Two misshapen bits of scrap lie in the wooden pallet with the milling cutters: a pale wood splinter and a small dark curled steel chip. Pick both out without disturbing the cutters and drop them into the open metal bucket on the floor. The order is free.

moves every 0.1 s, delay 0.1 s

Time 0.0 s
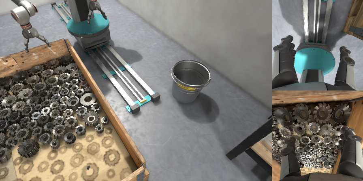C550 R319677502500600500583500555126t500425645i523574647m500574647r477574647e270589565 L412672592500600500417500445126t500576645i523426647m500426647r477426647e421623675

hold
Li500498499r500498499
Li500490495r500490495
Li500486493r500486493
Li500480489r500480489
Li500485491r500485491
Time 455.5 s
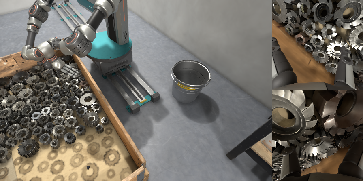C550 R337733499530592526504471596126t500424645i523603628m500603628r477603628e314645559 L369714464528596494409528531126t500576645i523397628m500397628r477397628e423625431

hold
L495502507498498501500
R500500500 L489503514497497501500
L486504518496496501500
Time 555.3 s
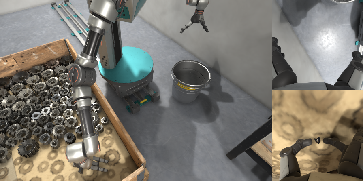C550 R428742316499600500600501501027t500477629i523602629m500522631r477602630e432638389 L607677546500600500401500483126t500602625i523398629m500398629r477400630e582582620

R500503500
R500504500
R500500500
hold
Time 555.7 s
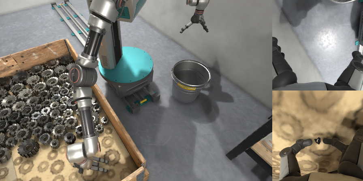C550 R428742316499600500600501501026t500477629i523602629m500521630r477602629e433638388 L607677546500600500401500483126t500602625i523398629m500398629r477400630e582582620

hold
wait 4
R501501500t500504500m500495500
hold
Rm500495500
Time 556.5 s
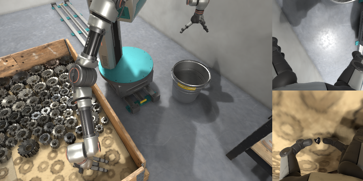C550 R428742316499600500600501501022t500479629i523602629m500518630r477602629e433638388 L607677546500600500401500483126t500602625i523398629m500398629r477400630e582582620

Rt500503500m500495500
Rt500503500m500495500
Rt500503500m500495500
Rt500504500m500495500
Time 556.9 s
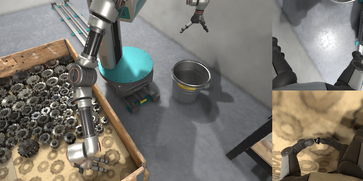C550 R428742316499600500600501501014t500481629i523602629m500514630r477602629e433638388 L607677546500600500401500483126t500602625i523398629m500398629r477400630e582582620

Rt500504500m500495500
Rt500500499m500498499
Rt500502498i500497502m500495497r500497502
Ri500494505r500494505
Rt500504498i500494505m500494497r500494505
Ri500494505r500494505
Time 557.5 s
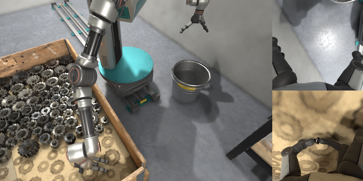C550 R429742316500600500600500501011t500482629i523600631m500511630r477600631e433638388 L607677546500600500401500483126t500602625i523398629m500398629r477400630e582582620

hold
R500500500500500500500i500494505r500494505
R499498500
R498495500t500503499i500494505r500494505
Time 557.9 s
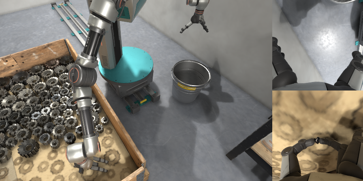C550 R429742316501600500600499501010t500483629i523598633m500511630r477598633e432638389 L607677546500600500401500483126t500602625i523398629m500398629r477400630e582582620

R498490501
R499485500
R500477500 L501500501
R500468500
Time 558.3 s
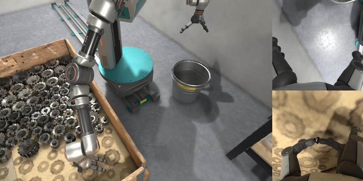C550 R428737316500600500600500501010t500483629i523592638m500511630r477592638e426637392 L607677546500600500401500483126t500602625i523398629m500398629r477400630e582582620

R500459501
R500451500
R499447500
R499446500
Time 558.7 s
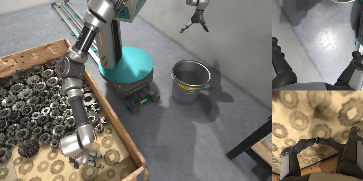C550 R428717317500600499600500501010t500483629i523592638m500511630r477592638e414631398 L607677546500600500401500483126t500602625i523398629m500398629r477400630e582582620

R500446500e482486505
R500446500
R500449500
R500454499
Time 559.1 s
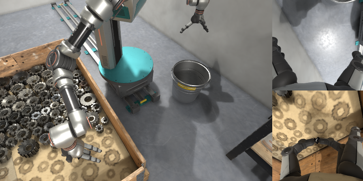C550 R428693317500600499600500501010t500483629i523592638m500511630r477592638e406624400 L607677546500600500401500483126t500602625i523398629m500398629r477400630e582582620

R500462499
R500472500
R500483500
hold
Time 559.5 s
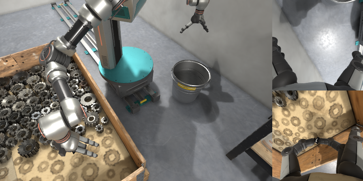C550 R428679317500600500600500501010t500483629i523592638m500511630r477592638e403621399 L607677546500600500401500483126t500602625i523398629m500398629r477400630e582582620

hold
hold
hold
R511500504500498500500
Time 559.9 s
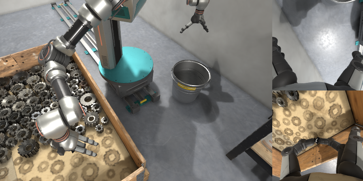C550 R428677317500600500600500501010t500483629i523592638m500511630r477592638e403620399 L607677546500600500401500483126t500602625i523398629m500398629r477400630e582582620

R524499509500496500500
R536499514500494500500
R545499518500491500500
R549499520500490500500
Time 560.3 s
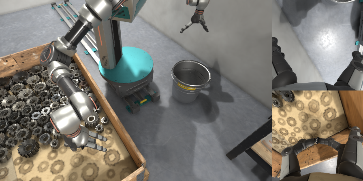C550 R443677323499600500599501511010t500483629i523592638m500511630r477592638e405623399 L607677546500600500401500483126t500602625i523398629m500398629r477400630e582582620

R550499520501491500500
R550499520501491500500
R550499520501491499500e514509491
R550499520500490499500
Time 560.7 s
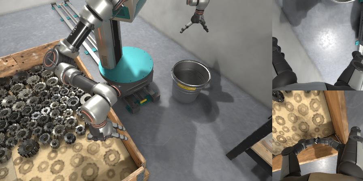C550 R465677331499600500597501525010t500483629i523592638m500511630r477592638e409626396 L607677546500600500401500483126t500602625i523398629m500398629r477400630e582582620

R549499519500490499500
R550499519501491499500e511492476
R550499520501491500500e513489472
R549499520501490500500
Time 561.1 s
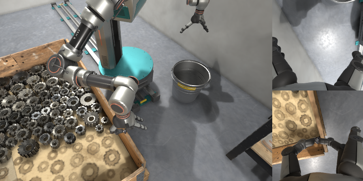C550 R484676339499600500593501537010t500483629i523592638m500511630r477592638e414625390 L607677546500600500401500483126t500602625i523398629m500398629r477400630e582582620

R550498519501490499500
R550499520500491499500
R549499520500491499500
R549499522501491499500
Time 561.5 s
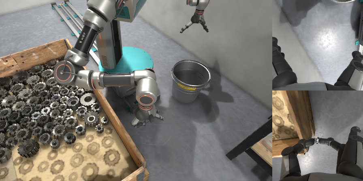C550 R509676349499600499586501552010t500483629i523592638m500511630r477592638e429625376 L607677546500600500401500483126t500602625i523398629m500398629r477400630e582582620

R549499524501490499500e535499478
R546500528501490499500e535495478
R544501531501491499500
R542501534501491499500
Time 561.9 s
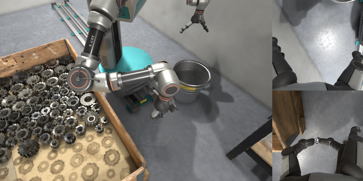C550 R527676359499600500578501562010t500483629i523592638m500511630r477592638e441624368 L607677546500600500401500483126t500602625i523398629m500398629r477400630e582582620

R539501537501490499500e537507495
R536502540500490499500e536508498
R533503542500491499500e536509501
R530504544501491499500e535509504
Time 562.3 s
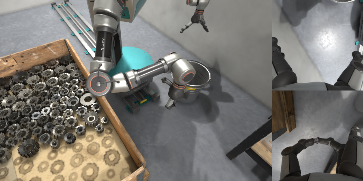C550 R546677379499600499567501574010t500483629i523592638m500511630r477592638e462629367 L607677546500600500401500483126t500602625i523398629m500398629r477400630e582582620

R528504545501490499500e535507505
R527504546501491500500e536507507
R526504547501491500500e536510513
R526504547501491499500e537507512
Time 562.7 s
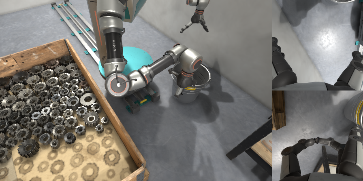C550 R558678399499600500556501583010t500483629i523592638m500511630r477592638e479633371 L607677546500600500401500483126t500602625i523398629m500398629r477400630e582582620

R526504546501490499500e538507515
R526504546501490500500e538509520
R525505547500491500500e540503518
R525504547500491500500e539501519
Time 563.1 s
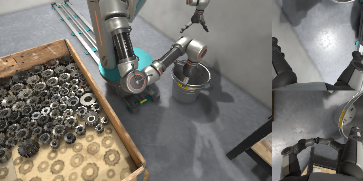C550 R569681420499600499543501590010t500483629i523592638m500511630r477592638e496636378 L607677546500600500401500483126t500602625i523398629m500398629r477400630e582582620

R526504546501491500500
R526504547501490499500
R526504547500490499500
R526506546500491500500
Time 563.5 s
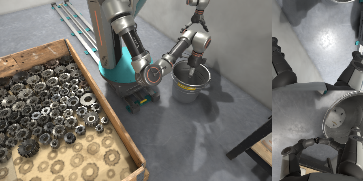C550 R581682440499600499529501596010t500483629i523592638m500511630r477592638e513637391 L607677546500600500401500483126t500602625i523398629m500398629r477400630e582582620

R525509546501491500500
R524514544501491499500
R523521541500490499500
R520531536500490499500
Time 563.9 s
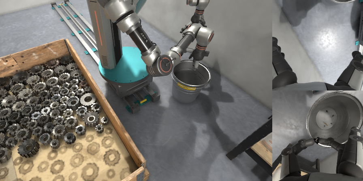C550 R591687458499600500517501599010t500483629i523592638m500511630r477592638e523637403 L607677546500600500401500483126t500602625i523398629m500398629r477400630e582582620

R516539529501491499500
R510540519501492499500
R505536510501493499500e498507519
R502529504501495499500e495507513
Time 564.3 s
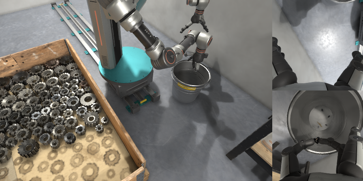C550 R597705469499600500502500600010t500483629i523592638m500511630r477592638e529638419 L607677546500600500401500483126t500602625i523398629m500398629r477400630e582582620

R500522501501497499500
R500512499500498499500
hold
hold
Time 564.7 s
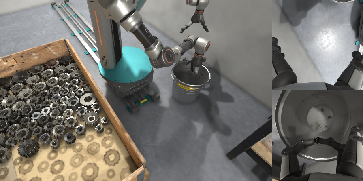C550 R597711469500600500499500600010t500483629i523592638m500511630r477592638e528639421 L607677546500600500401500483126t500602625i523398629m500398629r477400630e582582620

R500498500t500502499m500496498
R500496500t500501500m500499500
R500494500t500499500m500501500
R500493499t500498500
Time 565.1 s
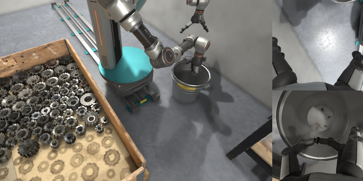C550 R597710470500600500499500600010t500483629i523592638m500511630r477592638e528639421 L607677546500600500401500483126t500602625i523398629m500398629r477400630e582582620

R500489499t500497500m500502500
R500484500t500494500i500504497m500508500r500504497
R500475500t500490500i500507495m500514500r500506495
R500465500t500492500i500508493r500508493
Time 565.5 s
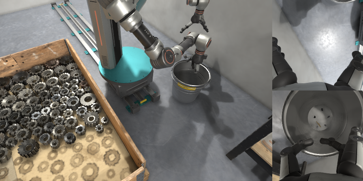C550 R597702469500600500499500600022t500477629i523595636m500518630r477595636e529638418 L607677546500600500401500483126t500602625i523398629m500398629r477400630e582582620

R500456500t500495500i500504496r500507494
R500452500i500504497r500508493
R500458500
R500470500r500504496
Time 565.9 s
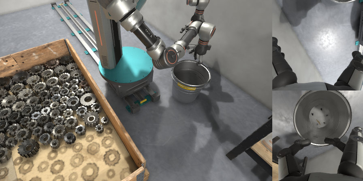C550 R597683469500600500499500600035t500473629i523597634m500525630r477600631e532634415 L607677546500600500401500483126t500602625i523398629m500398629r477400630e582582620

R500484500i500504497r500503497
Ri500504496
Rr500503498
hold
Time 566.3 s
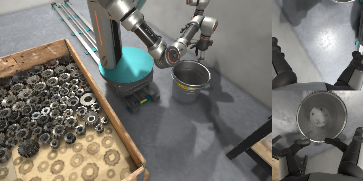C550 R597679469500600500499500600035t500472629i523601630m500525630r477600631e533633415 L607677546500600500401500483126t500602625i523398629m500398629r477400630e582582620

hold
hold
hold
hold
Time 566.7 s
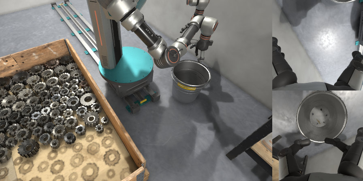C550 R597679469500600500499500600035t500472629i523602629m500525630r477602629e533633415 L607677546500600500401500483126t500602625i523398629m500398629r477400630e582582620

hold
hold
hold
hold
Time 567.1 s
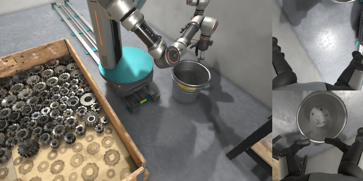C550 R597679469500600500499500600035t500472629i523602629m500525630r477602629e533633415 L607677546500600500401500483126t500602625i523398629m500398629r477400630e582582620

done
